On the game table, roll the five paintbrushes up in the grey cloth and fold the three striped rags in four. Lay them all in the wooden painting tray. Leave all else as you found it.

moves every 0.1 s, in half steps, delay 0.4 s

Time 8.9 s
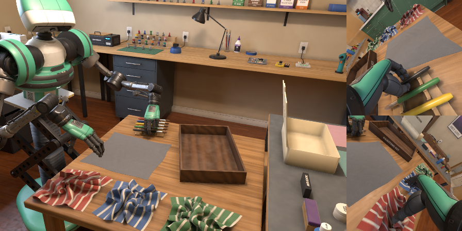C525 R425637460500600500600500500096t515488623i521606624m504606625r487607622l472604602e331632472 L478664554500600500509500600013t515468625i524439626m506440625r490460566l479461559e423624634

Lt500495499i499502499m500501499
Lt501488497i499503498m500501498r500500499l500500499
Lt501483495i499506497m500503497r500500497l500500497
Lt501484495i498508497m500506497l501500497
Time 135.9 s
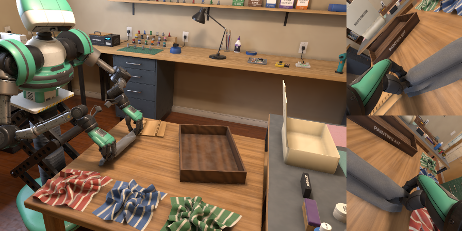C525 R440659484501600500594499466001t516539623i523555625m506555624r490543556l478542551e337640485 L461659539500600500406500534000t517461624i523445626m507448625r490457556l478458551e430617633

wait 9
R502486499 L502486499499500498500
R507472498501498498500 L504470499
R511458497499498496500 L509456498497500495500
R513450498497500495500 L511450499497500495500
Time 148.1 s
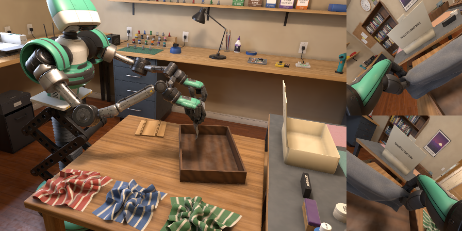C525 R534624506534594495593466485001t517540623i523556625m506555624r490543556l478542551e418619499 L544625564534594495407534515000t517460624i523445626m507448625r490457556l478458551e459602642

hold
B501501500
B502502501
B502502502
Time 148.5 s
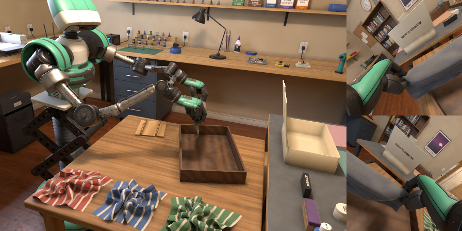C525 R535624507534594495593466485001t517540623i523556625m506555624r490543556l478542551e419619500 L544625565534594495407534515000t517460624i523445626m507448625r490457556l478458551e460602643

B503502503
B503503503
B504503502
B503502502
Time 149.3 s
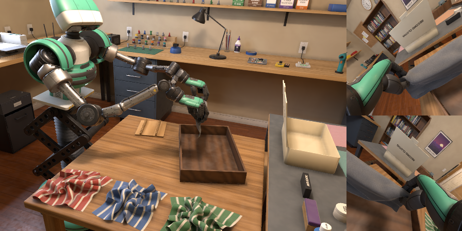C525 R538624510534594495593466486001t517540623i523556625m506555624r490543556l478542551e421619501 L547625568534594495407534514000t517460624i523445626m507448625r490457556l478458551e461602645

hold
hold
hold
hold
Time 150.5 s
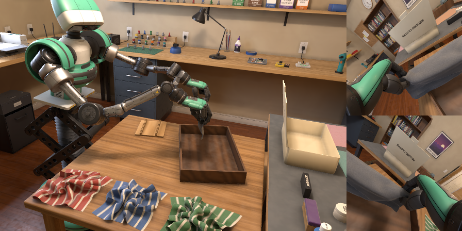C525 R541625506533594496593466489001t517540623i523556625m506555624r490543556l478542551e423618500 L548626564534594496407534512000t517460624i523445626m507448625r490457556l478458551e462602641

R518508453502494501500 L507506456500494500500
R517506457500494500500 L506504458499494502500
R515504463499496502500 L506506464
R513504470499496502500 L504504472500496500500
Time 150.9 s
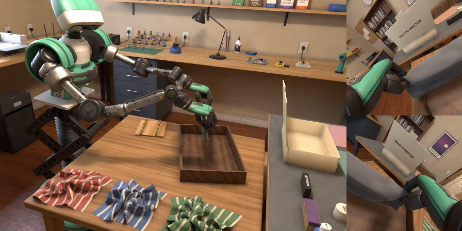C525 R545627497532595497594468492001t517540623i523556625m506555624r490543556l478542551e425613498 L550627555532595497406532508000t517460624i523445626m507448625r490457556l478458551e463601629

R511502478 L502502480
R507502483 L501502484500498500500
hold
L501498496
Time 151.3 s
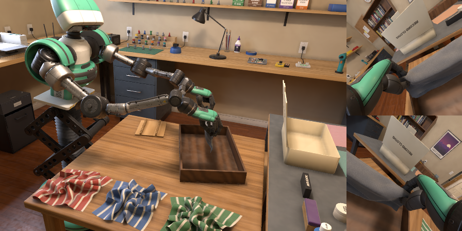C525 R549629487531595499595469496001t517540623i523556625m506555624r490543556l478542551e428607496 L552629546531595498405531504000t517460624i523445626m507448625r490457556l478458551e462598618

hold
R498498499
hold
hold
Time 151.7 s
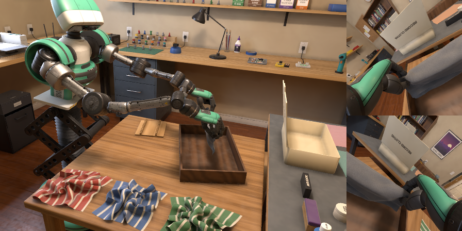C525 R550629484531595499595469497001t517540623i523556625m506555624r490543556l478542551e430604496 L552630543531595499405531503000t517460624i523445626m507448625r490457556l478458551e461596613

hold
hold
hold
R500496500
L498496501
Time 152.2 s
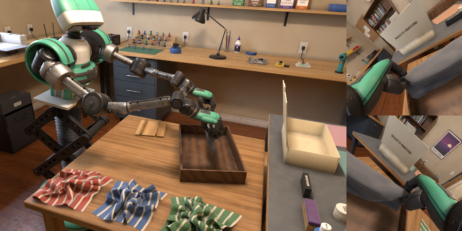C525 R550629484531595499595469497001t517540623i523556625m506555624r490543556l478542551e430604496 L552630543531595499405531503000t517460624i523445626m507448625r490457556l478458551e461596612

Re501508496 Le507502504
R498496501e500518492 Le511508505
Re503524490 L500498500e511516505
Re505526491 Le513520506
Re507530490 Le515524506
Re508536488 Le517530507
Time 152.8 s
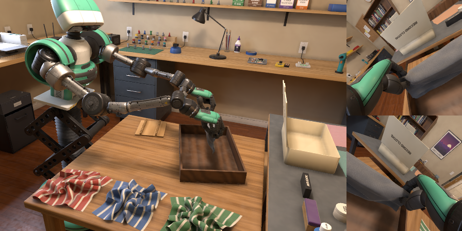C525 R550629484531595499595469497001t517540623i523556625m506555624r490543556l478542551e430604496 L552629543531595499405531503000t517460624i523445626m507448625r490457556l478458551e462596613

R501494498e510538488 Le519532506
R500494500500498500500e512542487 Le522534504
Re514544487 L500494500e524536505
Re517544486 Le524538503
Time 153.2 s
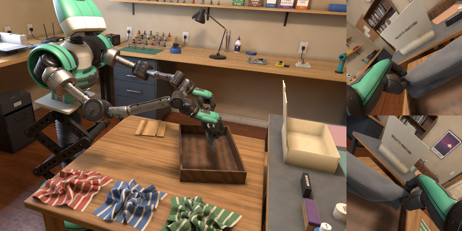C525 R550629484531595499595469497001t517540623i523556625m506555624r490543556l478542551e431610494 L552629543531595499405531503000t517460624i523445626m507448625r490457556l478458551e464600614

Re517542486 Le524538503
Re518542487 Le523538500
Re520542489 Le523538498
R500496500e520540489 L498498501e524538497
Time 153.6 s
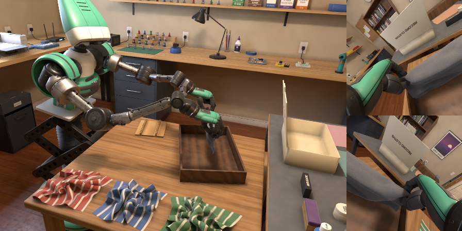C525 R550629484531595499595469497001t517540623i523556625m506555624r490543556l478542551e433619491 L552629543531595499405531503000t517460624i523445626m507448625r490457556l478458551e469608616

Re522538488 Le524536497
Re522538488 Le524534495
R498498499e524540490 Le525534493
Re524538490 L500498500e523534492
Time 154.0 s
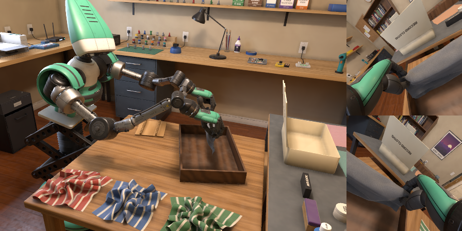C525 R550628484531595499595469497001t517540623i523556625m506555624r490543556l478542551e437628489 L552629543531595499405531503000t517460624i523445626m507448625r490457556l478458551e474616616

R500498500e521532492 Le521528494
R500498500e519524493 Le516522494
Re514520496 L498498501e512518493
R498500501e511516497 L498502499e510516495
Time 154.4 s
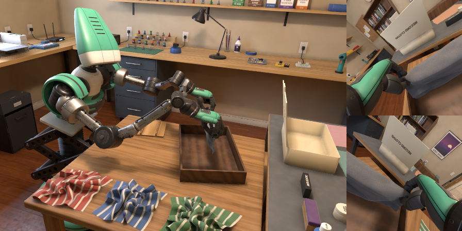C525 R550629484531595499595469497001t517540623i523556625m506555624r490543556l478542551e442636486 L552629543531595499405531503000t517460624i523445626m507448625r490457556l478458551e479624615

R500502500e507514498 Le507512496
R500504500e505508497 L500504500
R500502500
hold
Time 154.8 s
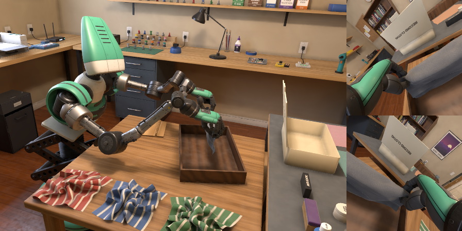C525 R550628484531595499595469497001t517540623i523556625m506555624r490543556l478542551e446642485 L552629543531595499405531503000t517460624i523445626m507448625r490457556l478458551e482629614

hold
hold
hold
hold
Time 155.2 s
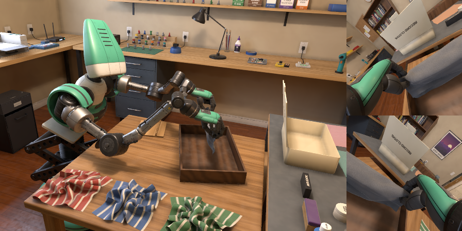C525 R550629484531595499595469497001t517540623i523556625m506555624r490543556l478542551e447644484 L552629543531595499405531503000t517460624i523445626m507448625r490457556l478458551e484631614

hold
hold
R510506501 L508504500
R521512500 L519510499
R532516499 L532516499
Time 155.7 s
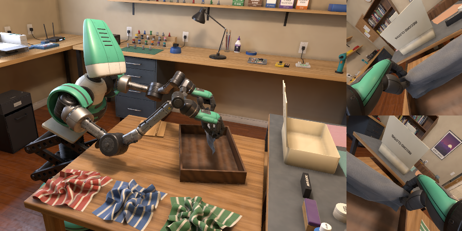C525 R550629484531595499595469497001t517540623i523556625m506555624r490543556l478542551e447644484 L552630543531595499405531503000t517460624i523445626m507448625r490457556l478458551e483631614

R538518497501500498500 L538520497501498498500
R545522496 L542520498
R547522497499500498500 L545522496
R547522497 L545522496
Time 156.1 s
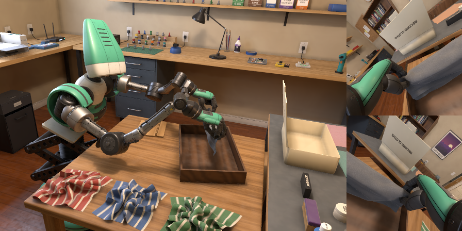C525 R553630484531595499595469498001t517540623i523556625m506555624r490543556l478542551e448643485 L555631543531595499405531503000t517460624i523445626m507448625r490457556l478458551e483631613

R547522497499498498500 L544522498
R547522497 L544522498499498498500
R545522496 L543524496e495480482
R538526497 L537526496e496476484
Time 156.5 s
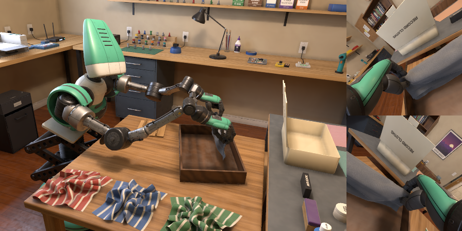C525 R563635483531595500595469498001t517540623i523556625m506555624r490543556l478542551e451639489 L564636542531595500405531502000t517460624i523445626m507448625r490457556l478458551e483630610

R530528496500500500500 L530528498500500500500e496478486
R517530499499500502500 L519530499499500502500e498488491
R508528500499500502500 L508528500499500504500e501494498
R502526499499500502500 L502524501e502498501
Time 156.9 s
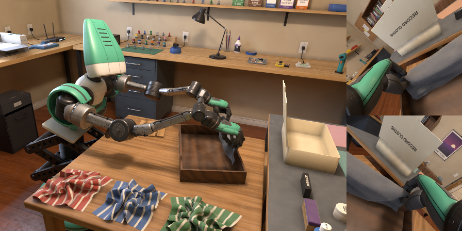C525 R572640483532595500595468499001t517540623i523556625m506555624r490543556l478542551e456631494 L573641541532595500405532501000t517460624i523445626m507448625r490457556l478458551e482627606

R500516500499500502500 L500516500499500502500e500498500
R498508501 L498510501
hold
L500500500
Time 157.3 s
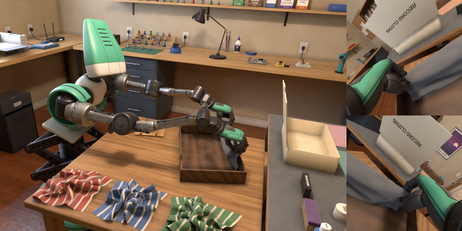C525 R576647482530595500595470499001t517540623i523556625m506555624r490543556l478542551e458626498 L577647541530595500405530501000t517460624i523445626m507448625r490457556l478458551e481624604

hold
hold
hold
hold
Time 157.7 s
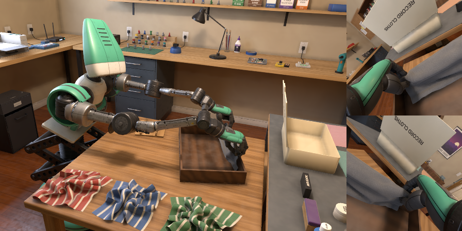C525 R576649482529596500596471499001t517540623i523556625m506555624r490543556l478542551e458626498 L577649542529596499404529501000t517460624i523445626m507448625r490457556l478458551e481624604

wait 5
R492506500501500504500 L491504502501500502500
R483512501500500506500 L483512501500500506500e506502514
R479516500500500508500 L479516502500500508500e508502517
R479516500500500508500 L479516502500500508500e506504514
R479514500500500508500 L477516502502500509500e503506511
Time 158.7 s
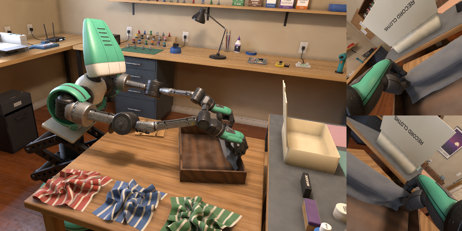C525 R576648482529596500596471499001t517540623i523556625m506555624r490543556l478542551e458626498 L577649541529596499404529501000t517460624i523445626m507448625r490457556l478458551e481624604

R477518502500500508500 L479518502502500509500
R479518502502500509500 L481518501500500508500
R479518500502500509500 L481518501499500510500
R481518501502500509500 L479516500499500510500
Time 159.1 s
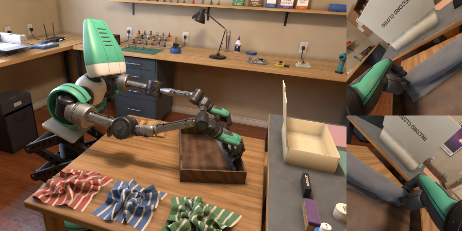C525 R572652482524597500597476499001t517540623i523556625m506555624r490543556l478542551e457631496 L573652541525597499403525501000t517460624i523445626m507448625r490457556l478458551e482625607

R481518501500500508500 L481516501502500509500
R481518501499500510500 L481520501502500509500
R481518501501500511500 L481520501499500510500
R484516499502500509500 L483516501500500508500
